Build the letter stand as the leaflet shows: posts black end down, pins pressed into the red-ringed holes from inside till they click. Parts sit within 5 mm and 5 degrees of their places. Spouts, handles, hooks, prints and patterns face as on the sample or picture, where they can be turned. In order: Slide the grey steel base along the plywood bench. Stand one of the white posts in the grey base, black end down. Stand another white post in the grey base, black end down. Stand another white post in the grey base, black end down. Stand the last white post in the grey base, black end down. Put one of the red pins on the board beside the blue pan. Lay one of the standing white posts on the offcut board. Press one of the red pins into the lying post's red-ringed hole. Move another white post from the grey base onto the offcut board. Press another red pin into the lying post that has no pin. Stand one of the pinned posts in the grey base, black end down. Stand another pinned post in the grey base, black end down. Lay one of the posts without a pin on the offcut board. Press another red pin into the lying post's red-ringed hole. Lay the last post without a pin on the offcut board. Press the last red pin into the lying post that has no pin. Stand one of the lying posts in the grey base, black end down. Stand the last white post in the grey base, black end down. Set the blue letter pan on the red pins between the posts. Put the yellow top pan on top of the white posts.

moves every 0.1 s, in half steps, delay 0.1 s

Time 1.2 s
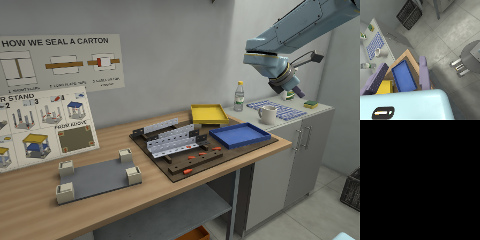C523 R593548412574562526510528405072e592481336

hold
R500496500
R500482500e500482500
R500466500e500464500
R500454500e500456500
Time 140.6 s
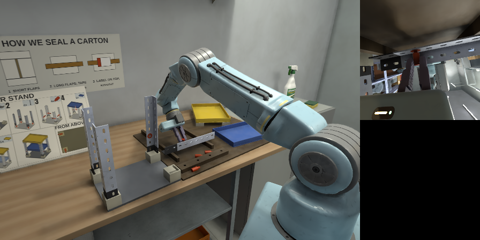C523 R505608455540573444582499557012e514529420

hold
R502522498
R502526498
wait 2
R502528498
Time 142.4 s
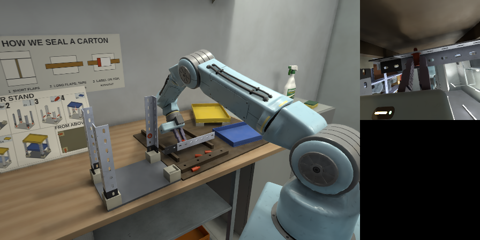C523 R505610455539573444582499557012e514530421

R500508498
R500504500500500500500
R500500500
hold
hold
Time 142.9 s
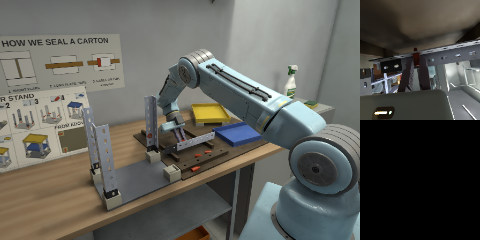C523 R505610455539573444582499557012e514530420

R500498500500500500510
R500498500500500500507
hold
hold
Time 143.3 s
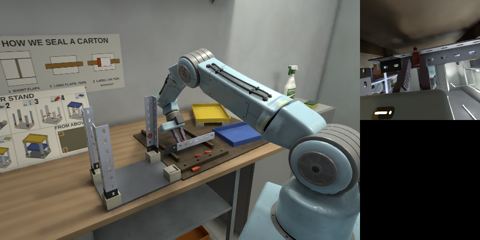C523 R505609455539573444582499557019e514529420

hold
R500502500
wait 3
R498498502
R499492504
R497482508
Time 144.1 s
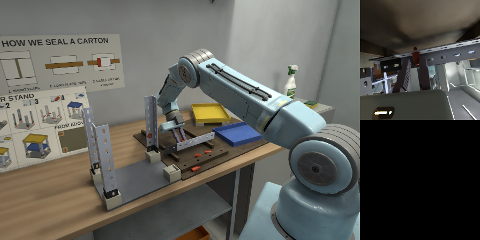C523 R505609455539573444582499557019e514529420

R494472511500504502500e513490508
R491466509499508506500
R491466505498514510500
R488476498496522515500
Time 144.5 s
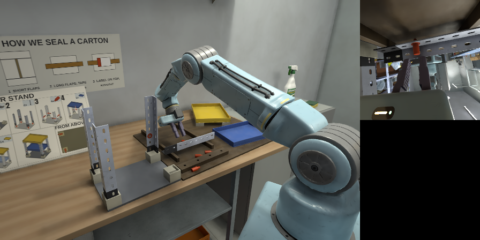C523 R503602457533574442585504552019e518526422

R489482492494528517500
R490486487495532519500
R488486486495532519500
R488488486494532517500
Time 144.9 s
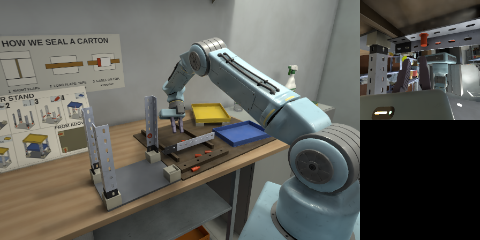C523 R501599455511575435593516534019e522521423

R486488486494534517500
R488486486496536515500
R488484486496536515500
R488486486496536513500
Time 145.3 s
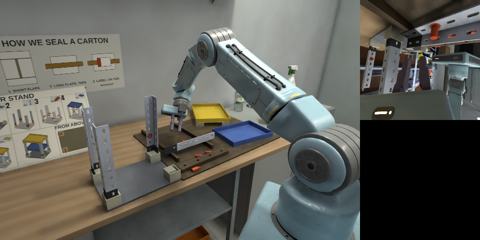C523 R498596451486572433596528509019e528514423

R486488488494536513500
R486486488494536511500
R488486488496536511500
R490486487495536509500
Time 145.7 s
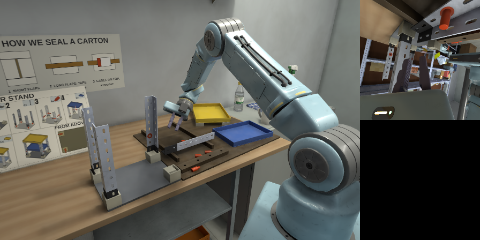C523 R495592448458567438590537479019e534506421

R488486488495536509500
R488486490495538507500
R490486489495536507500
R490488489493536507500
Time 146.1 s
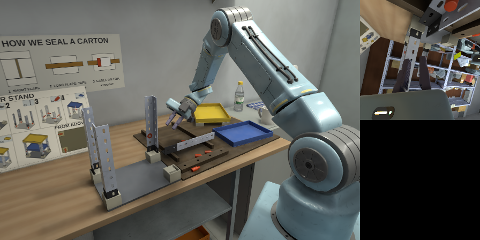C523 R493590446441562448581540456019e537501418

R488488490493536505500
R488486490495536505500
R490486487495538505500
R490486489492538503500
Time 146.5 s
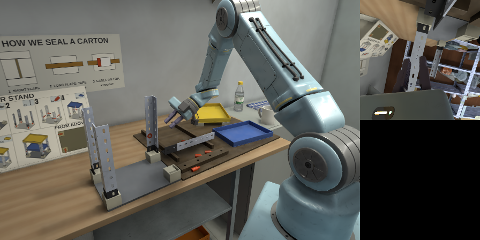C523 R490587443426557464564541434019e540494414

R491488491492538503500
R490488489492536503500
R492488489492536501500
R490488489492536501500
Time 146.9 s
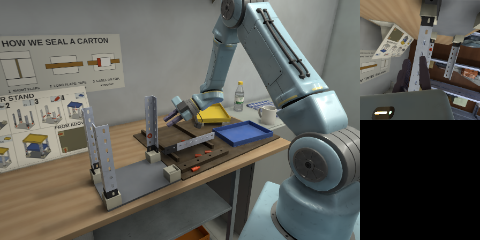C523 R488584441417554483541537417019e542489409

R491488491492536501500
R493488491492538501500
R495488491490538499500
R493490491490536499500
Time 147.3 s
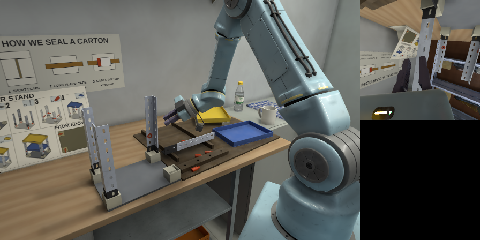C523 R486581439415553504515532406019e543483403

R493490491490536499500
R492490489490536499500
R494488489490536499500
R494490489488536500500
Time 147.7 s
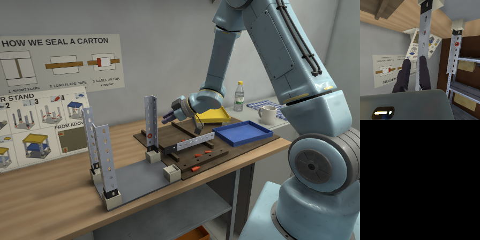C523 R485579437419554522489524404019e542479396

R495490491488536500500
R495492491488536500500
R495492491488534498500
R495492491488534498500
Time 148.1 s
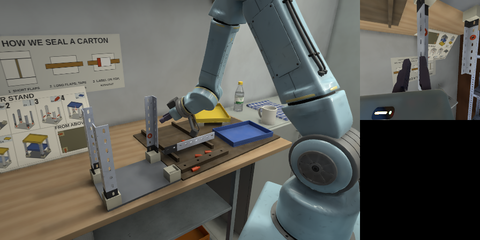C523 R484577435427557538463515408019e540475388

R494490489488536498500
R494492489486536500500
R494492489486536500500
R497494490486536498500
